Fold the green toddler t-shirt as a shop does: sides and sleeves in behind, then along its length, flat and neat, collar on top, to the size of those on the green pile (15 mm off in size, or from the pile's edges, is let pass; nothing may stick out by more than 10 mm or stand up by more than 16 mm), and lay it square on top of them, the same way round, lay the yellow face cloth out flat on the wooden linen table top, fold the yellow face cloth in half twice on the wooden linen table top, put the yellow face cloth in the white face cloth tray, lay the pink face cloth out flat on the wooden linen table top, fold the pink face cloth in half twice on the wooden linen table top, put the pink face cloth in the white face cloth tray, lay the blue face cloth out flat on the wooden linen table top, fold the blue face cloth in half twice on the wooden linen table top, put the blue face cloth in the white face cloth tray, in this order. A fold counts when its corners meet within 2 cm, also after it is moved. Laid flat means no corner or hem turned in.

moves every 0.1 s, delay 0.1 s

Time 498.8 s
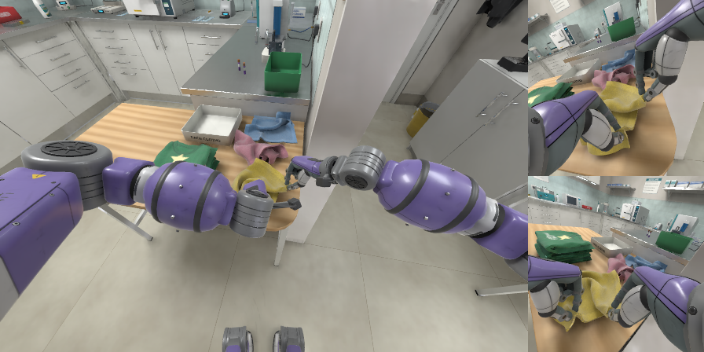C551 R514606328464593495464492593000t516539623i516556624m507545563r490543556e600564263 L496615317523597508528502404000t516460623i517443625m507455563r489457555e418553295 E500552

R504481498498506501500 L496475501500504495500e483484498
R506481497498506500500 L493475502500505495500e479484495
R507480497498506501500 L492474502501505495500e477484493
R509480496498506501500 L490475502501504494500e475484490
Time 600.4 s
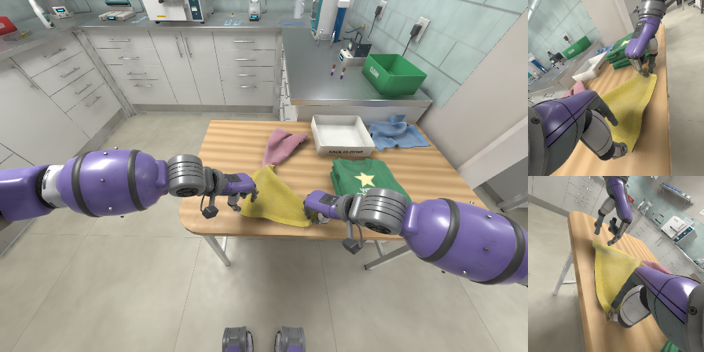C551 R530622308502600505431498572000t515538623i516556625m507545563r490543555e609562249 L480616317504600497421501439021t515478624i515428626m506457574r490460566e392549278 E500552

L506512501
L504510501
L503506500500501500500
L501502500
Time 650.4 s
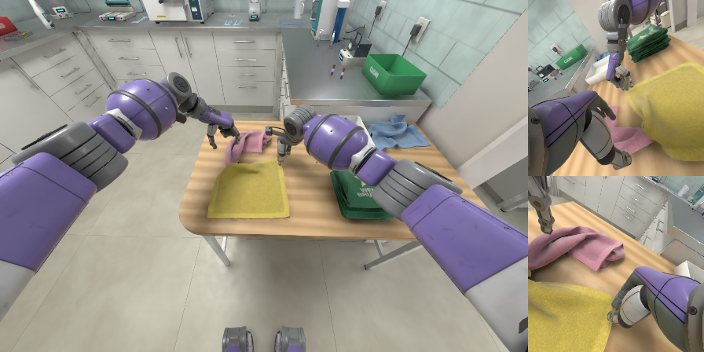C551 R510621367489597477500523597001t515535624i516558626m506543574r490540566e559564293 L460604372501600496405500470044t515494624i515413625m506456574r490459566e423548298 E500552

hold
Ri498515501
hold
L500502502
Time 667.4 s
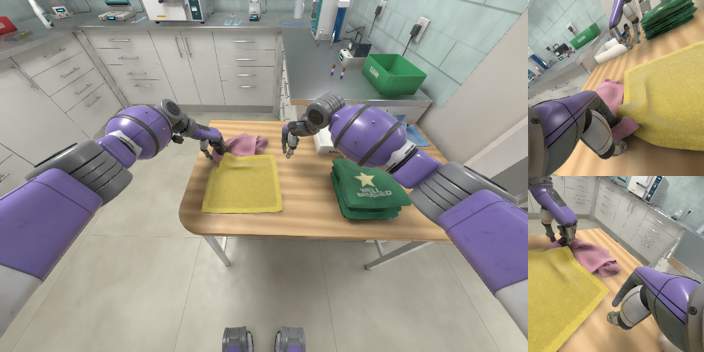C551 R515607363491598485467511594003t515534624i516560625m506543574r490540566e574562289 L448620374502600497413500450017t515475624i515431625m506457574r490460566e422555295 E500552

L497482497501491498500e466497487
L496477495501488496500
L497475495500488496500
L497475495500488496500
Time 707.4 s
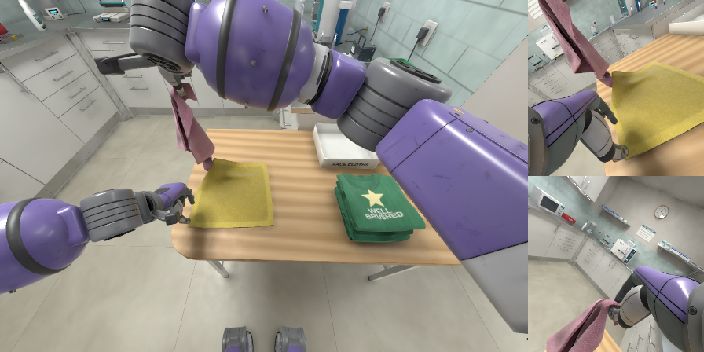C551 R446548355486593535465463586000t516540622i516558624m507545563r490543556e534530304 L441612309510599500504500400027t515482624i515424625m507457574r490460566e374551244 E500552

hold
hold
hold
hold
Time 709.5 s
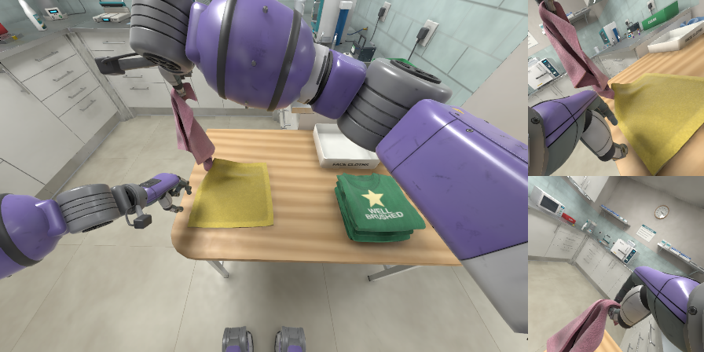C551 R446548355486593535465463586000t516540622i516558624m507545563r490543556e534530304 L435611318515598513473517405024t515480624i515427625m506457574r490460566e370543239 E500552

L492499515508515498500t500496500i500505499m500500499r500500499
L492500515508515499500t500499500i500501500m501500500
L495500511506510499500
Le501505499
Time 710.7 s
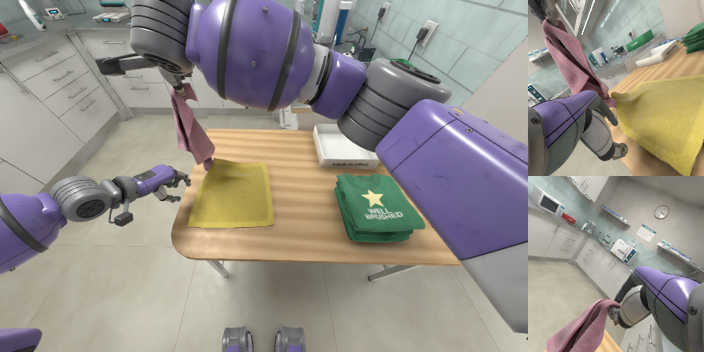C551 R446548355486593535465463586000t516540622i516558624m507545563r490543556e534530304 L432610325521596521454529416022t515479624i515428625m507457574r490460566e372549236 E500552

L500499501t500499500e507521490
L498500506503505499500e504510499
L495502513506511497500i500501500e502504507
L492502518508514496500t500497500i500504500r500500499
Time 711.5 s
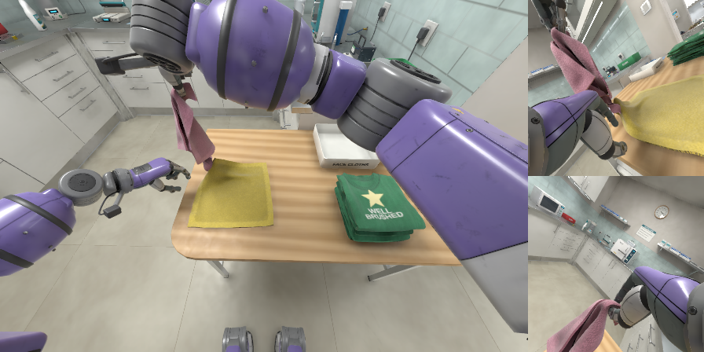C551 R446548355486593535465463586000t516540622i516558624m507545563r490543556e534530304 L429611334536589527439544435018t515476624i515430626m507457574r490460566e378564237 E500552

L497503518508514494500i500499500
L497503517507512495500t500499500
L497504516507511495500i500501500
L498504515506511495500
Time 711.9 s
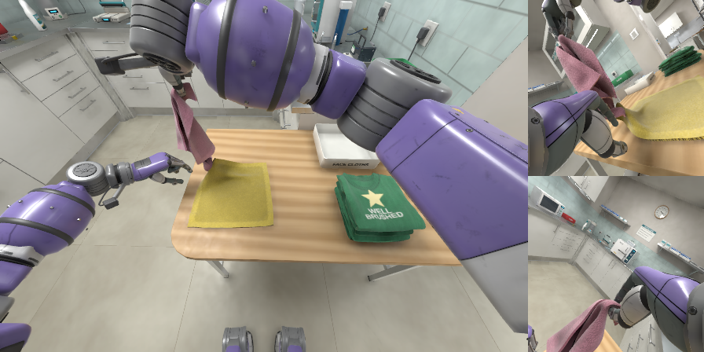C551 R446548355486593535465463586000t516540622i516558624m507545563r490543556e534530304 L428612342548583528432556452019t515477625i515429626m507457574r490460566e388575246 E500552

L499504514505510496500
L499503513504509497500
L499503510504507497500
L500502506
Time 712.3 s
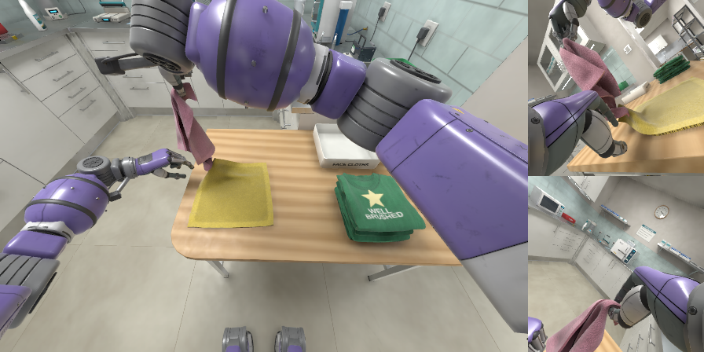C551 R446548355486593535465463586000t516540622i516558624m507545563r490543556e534530304 L428613347558577527430564468018t515476625i515430626m507457574r490460566e397577261 E500552

hold
hold
hold
hold
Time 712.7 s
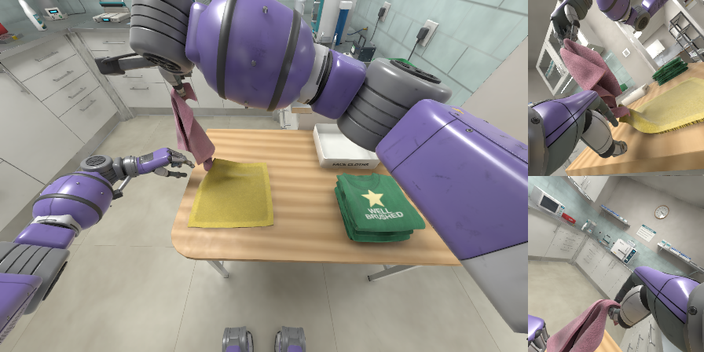C551 R446548355486593535465463586000t516540622i516558624m507545563r490543556e534530304 L428613348559576527430564469018t515476625i515430626m507457574r490460566e398577262 E500552

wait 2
R503502500
R506504500
R508506501500501500500
R509506501
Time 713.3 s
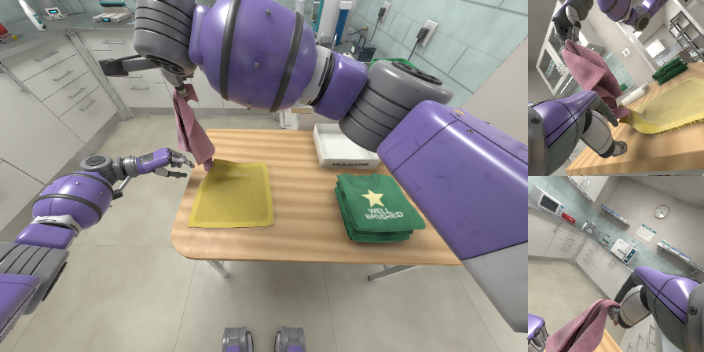C551 R447549355486593535465463586000t516540622i516558624m507545563r490543556e536531304 L428613348559577527430564468018t515476625i515430626m507457574r490460566e398577262 E500552

R511507501
R513508501499500500500
R513508502
R514509503499501499500
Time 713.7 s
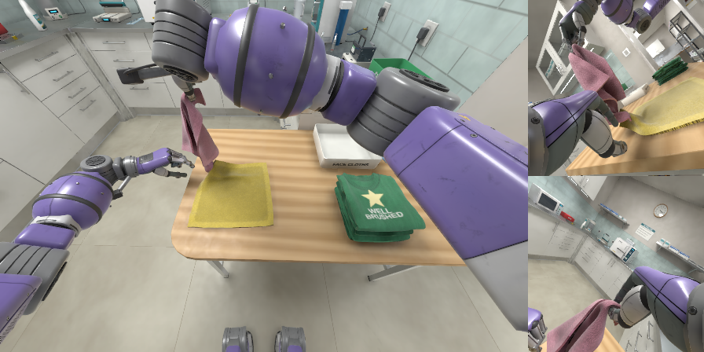C551 R451552355486593534466463586000t516540622i516558624m507545563r490543556e539533304 L428613348559577527430564468018t515476625i515430626m507457574r490460566e397577262 E500552

R514508502
R516508502
R516508503499501500500
R517508504
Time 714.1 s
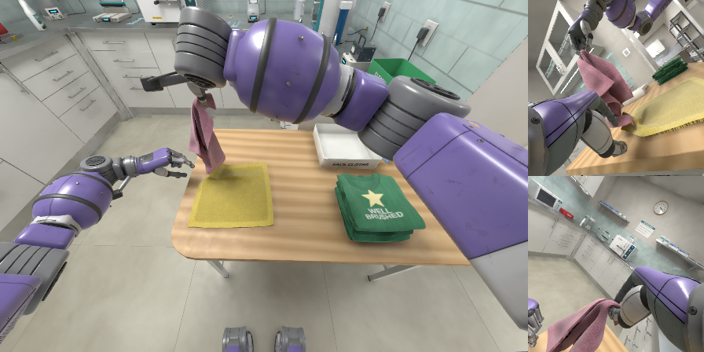C551 R457555356487593534466464587000t516540622i516558624m507545563r490543556e545535304 L428613348559577527430564468018t515476625i515430626m507457574r490460566e398577262 E500552

R516507504499502500500e514501499
R516507504499502499500
R517507504498501499500
R516507504498501499500
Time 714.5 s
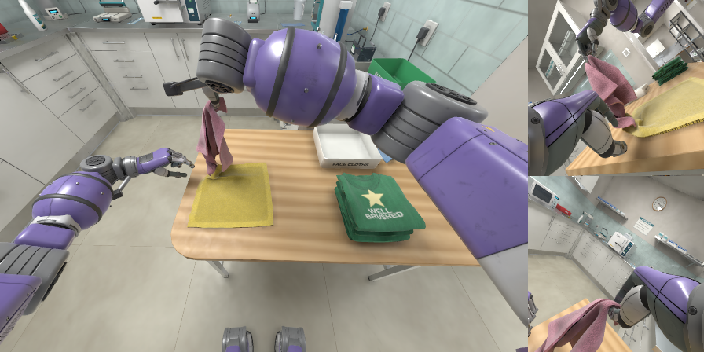C551 R464558358488594533468465588000t516540622i516558624m507545563r490543556e550536303 L428613348559577527430564468018t515476625i515430626m507457574r490460566e397577262 E500552

R516506505
R515506505499501500500
R515505505499501500500
R514504504499501500500
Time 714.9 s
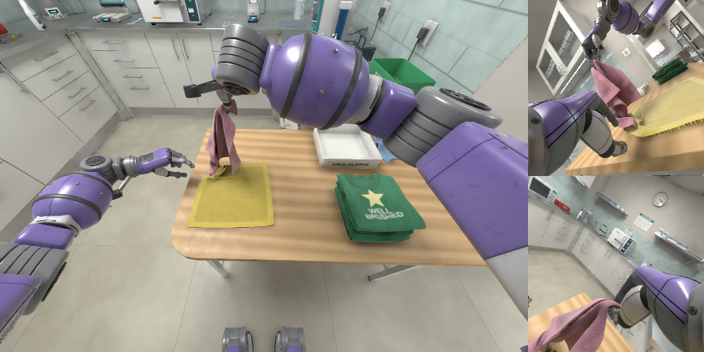C551 R471561359489594531469467589000t516540622i516558624m507545563r490543556e556538303 L428613348559577527430564468018t515476625i515430626m507457574r490460566e397577262 E500552

R513503504
R512503504499501499500
R510503504
R508502503499501500500
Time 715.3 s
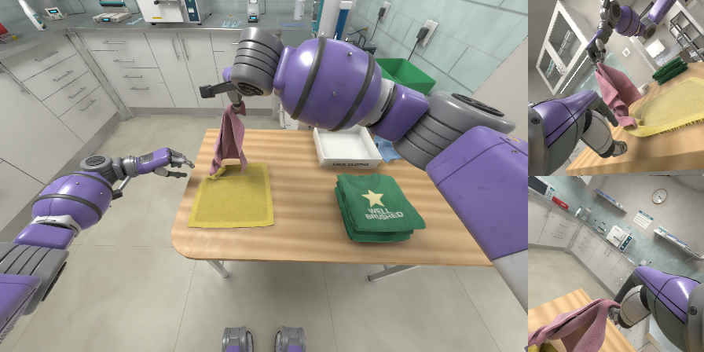C551 R476562361490595530470468590000t516540622i516558624m507545563r490543556e559539302 L428613348559577527430564468018t515476625i515430626m507457574r490460566e397577262 E500552

R504501501
R502500500
hold
hold
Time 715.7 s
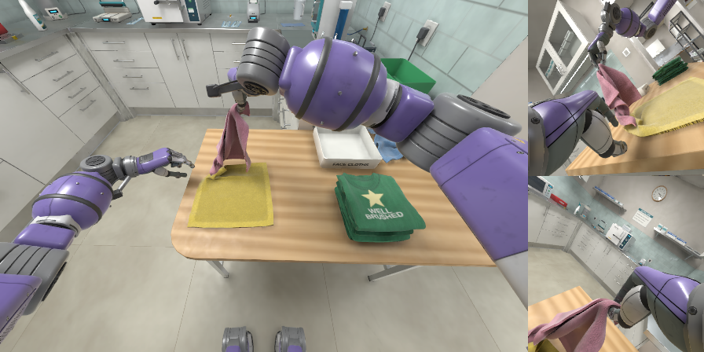C551 R478563362490595529471469591000t516540622i516558624m507545563r490543556e561539301 L428613348559577527430564468018t515476625i515430626m507457574r490460566e397577262 E500552

hold
hold
hold
hold
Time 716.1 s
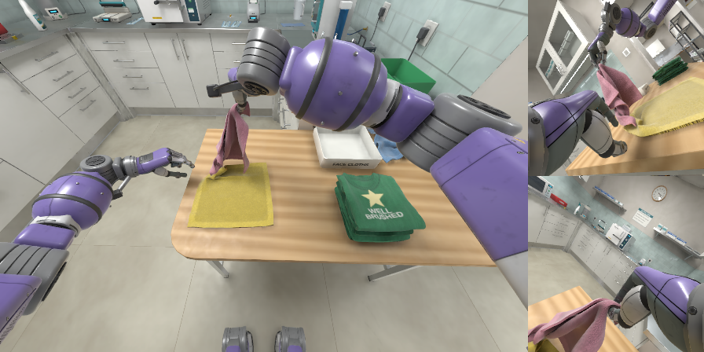C551 R478563362490595529471469591000t516540622i516558624m507545563r490543556e561539301 L428613348559577527430564468018t515476625i515430626m507457574r490460566e397577262 E500552

hold
hold
hold
hold
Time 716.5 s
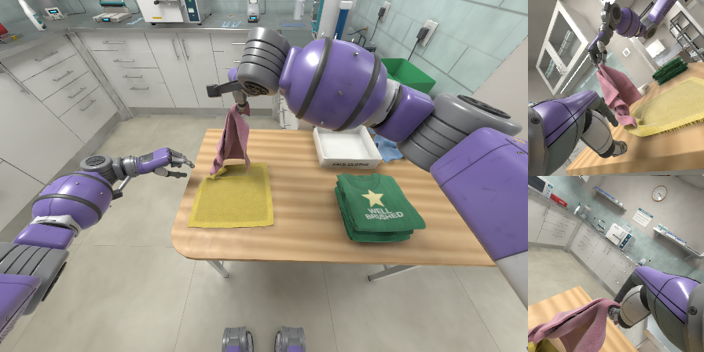C551 R478563362490595529471469591000t516540622i516558624m507545563r490543556e561539301 L428613348559577527430564468018t515476625i515430626m507457574r490460566e397577262 E500552

hold
hold
hold
hold
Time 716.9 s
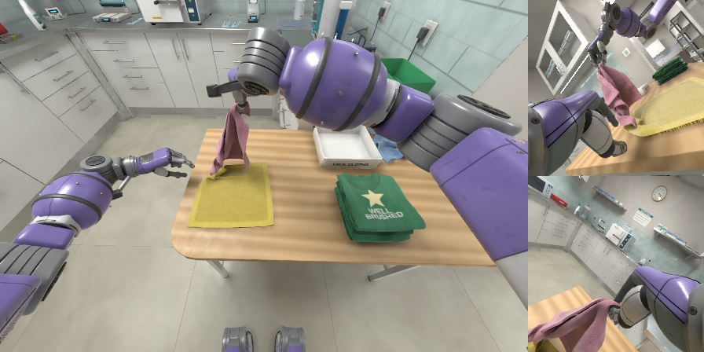C551 R478563362490595529471469591000t516540622i516558624m507545563r490543556e561539301 L428613348559577527430564468018t515476625i515430626m507457574r490460566e397577262 E500552

hold
hold
L501500504497499501500t500499500i500501500
L502499509494498502500t500497500i500503500
L504499512492497502500t500494499i500504499r500500499
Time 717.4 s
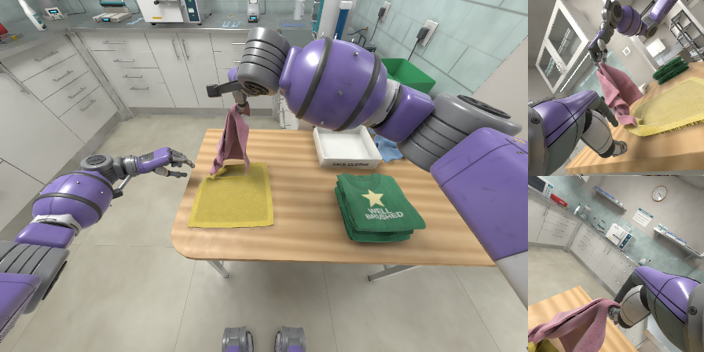C551 R478563362490595529471469591000t516540622i516558624m507545563r490543556e561539301 L428613349558578525430563466017t515476625i516431626m507457574r490460566e397576262 E500552

L505499512490496503500t500496500i500502500
L506499512489495504500t500497499i500502499
R500500500 L506499512487494504500t500494499i500506499m500500498r500500498
L507500511487494504500t500498500i500503500m499500500r500500501
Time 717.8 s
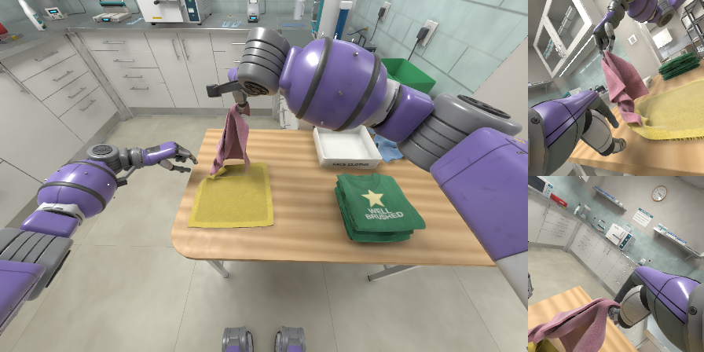C551 R478563362490595529471469591000t516540622i516558624m507545563r490543556e561539301 L430613354553583517430554454010t515471624i516434625m507457574r490460566e398574266 E500552

L509500510486494504500t500498500i500501500r500500501
L510500508485494504500t500501501i500499501e500489510
L510500506485494504500t500497500i500503500
L510500505485493505500
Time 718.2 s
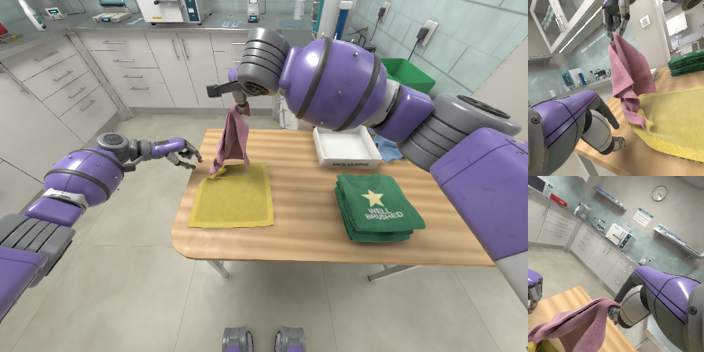C551 R478563362490595529471469591000t516540622i516558624m507545563r490543556e561539301 L434614357548588503432539438007t515468625i516436625m506457574r490460566e399571271 E500552

L512502504485493505500t500496500i500504500
L512501503485494505500t500497500i500504500
L513501501485494504500t500496500
L512502500486494504500t500499500i500503500
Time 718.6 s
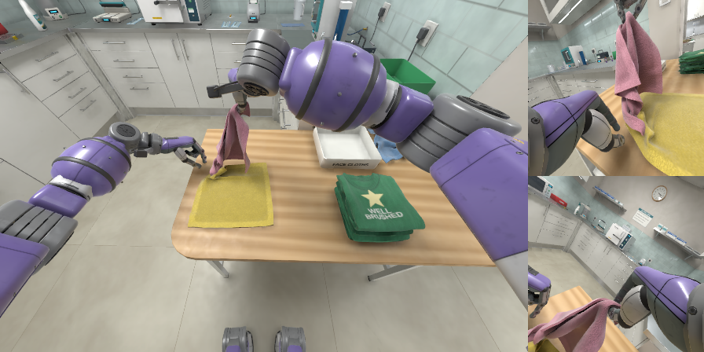C551 R478563362490595529471469591000t516540622i516558624m507545563r490543556e561539301 L438614358542590488436520426000t515464624i516441625m506457574r490460566e400568274 E500552

L511503499487494504500t500496499i500504499m500500499r500500499
L510503499489496503500t500498500i500501500m500500501r500501500
L510505498492497503500t499496500i500504500r500500501
L510512497495498502500i500502501m500500501r500500501
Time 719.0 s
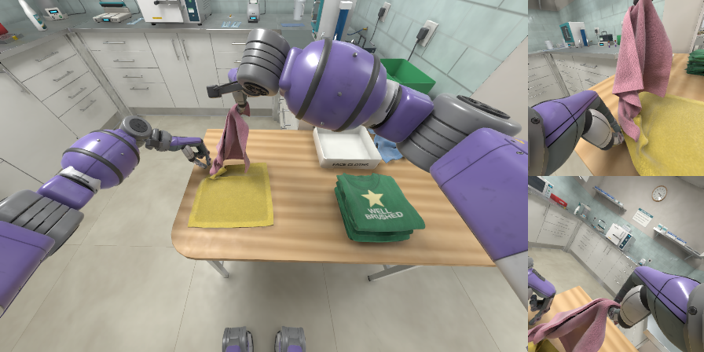C551 R478563362490595529471469591000t516540622i516558624m507545563r490543556e561539301 L443616357538589474442502419000t515461624i516444625m506457574r490460566e402565278 E500552

L509518495t500496500i501504500
L505515495t500495500i501505499
L502506498t500495500i501506499
Lt500495500
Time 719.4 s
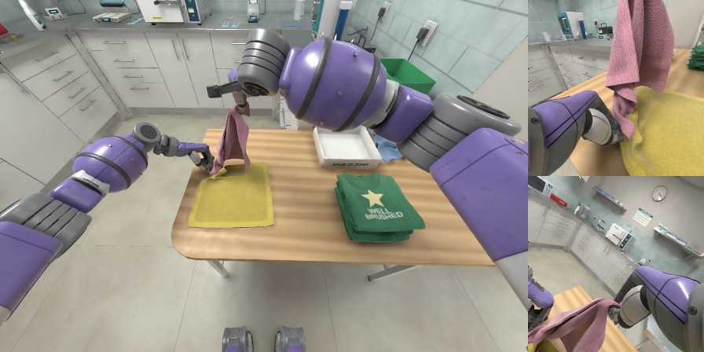C551 R478563362490595529471469591000t516540622i516558624m507545563r490543556e561539301 L446621355538588473442500418000t515458625i517447626m506457575r490460567e404568278 E500552

Lt501495499i501506498
Lt501494498i501507498r500500499
Lt501489496i501511496m500500498r500500498
L500501500t501485495i502515495m500500497r500500497
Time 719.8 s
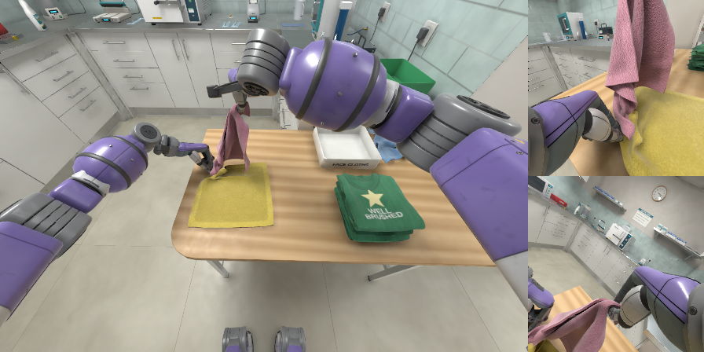C551 R478563362490595529471469591000t516540622i516558624m507545563r490543556e561539301 L446621355538588473442500418000t515458625i517447626m506457575r490460566e404568278 E500552

Lt502484495i503515494m500500497r500500497
Lt502484495m501500497r500500497
L500501499m501500497r500500497
Lm500500497r500500497
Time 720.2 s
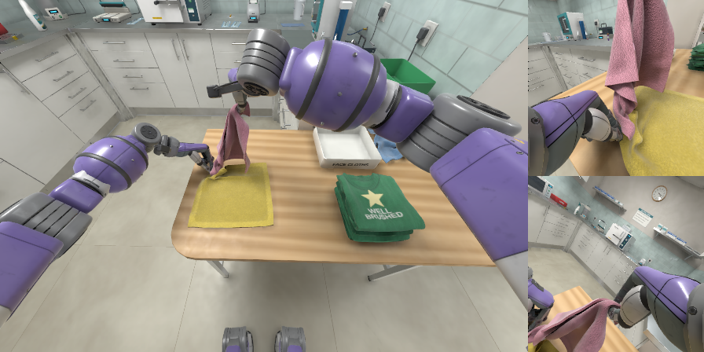C551 R478563362490595529471469591000t516540622i516558624m507545563r490543556e561539301 L446621355538588473442500418000t514457625i518448626m506457571r490460562e404568278 E500552

Lm500500497r500500497
L501501500m500500497r500499497
Lm500500497r500499497
Lm500500497
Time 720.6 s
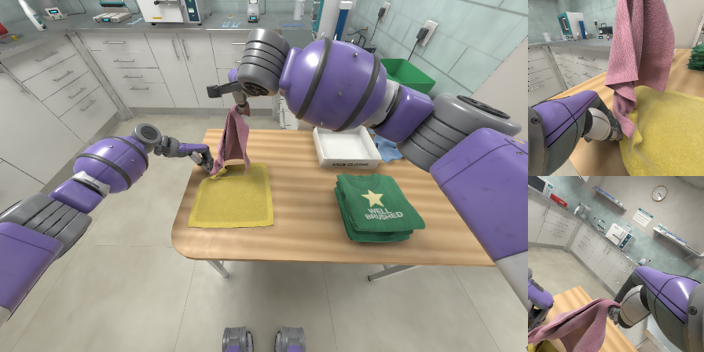C551 R478563362490595529471469591000t516540622i516558624m507545563r490543556e561539301 L446621355538588473442500418000t514456625i519448626m507457567r490459558e404568278 E500552

Lm500500497r500499498
Lm500499498
Lr500499499
Lm500499499r500499500
Lm500499499r500499500
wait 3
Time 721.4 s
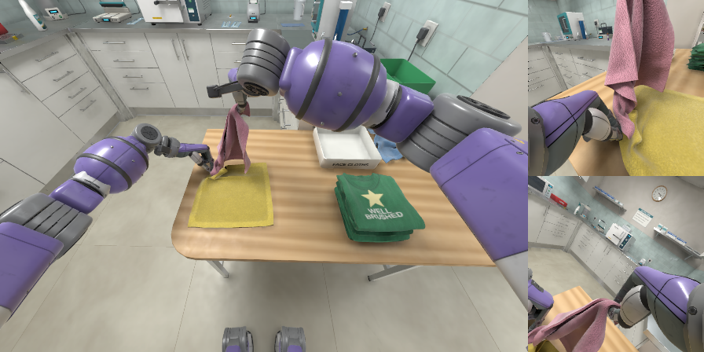C551 R478563362490595529471469591000t516540622i516558624m507545563r490543556e561539301 L446622355538589473442500418000t514456625i519448626m506455563r490457556e404568278 E500552

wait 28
L500501500
hold
L501501499
hold
hold
L500501500
L498502501
L494502502
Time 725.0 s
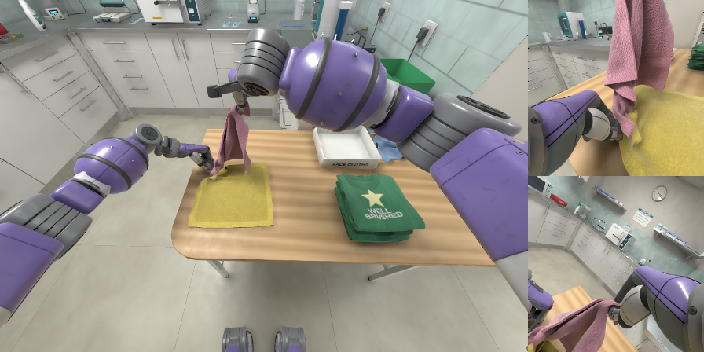C551 R478563362490595529471469591000t516540622i516558624m507545563r490543556e561539301 L446622355538588473442500418000t515456625i519447626m506455563r490457556e404568278 E500552

L491502503
L490503503
L491504503
L490504503500500500500
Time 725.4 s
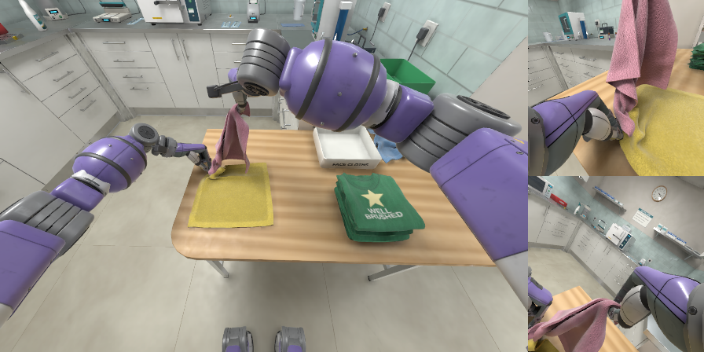C551 R478563362490595529471469590000t516540622i516558624m507545563r490543556e561539301 L443622356538588473442500418000t516456625i519447626m506455563r490457556e405567279 E500552

L489504503
L489505503
L490505503
L489505503
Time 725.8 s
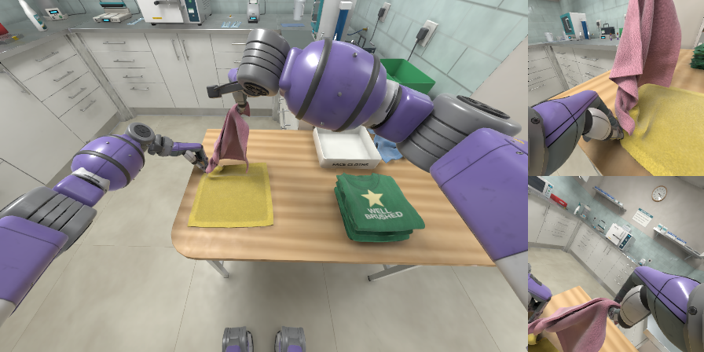C551 R478563362490595529471469590000t516540622i516558624m507545563r490543556e561539301 L439622357539588473442501418000t517456625i519447626m506455563r490457556e405567280 E500552

L488505503
L488506502
L491506501
hold
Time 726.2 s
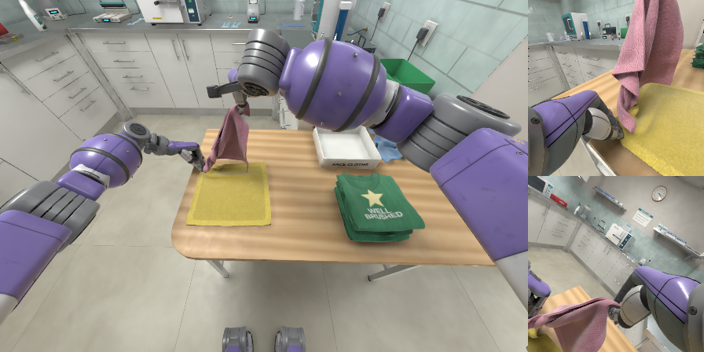C551 R478563362490595529471469590000t516540622i516558624m507545563r490543556e561539301 L436622359539588473442501418000t518455625i519446626m506455563r490457556e407565282 E500552

hold
hold
hold
hold
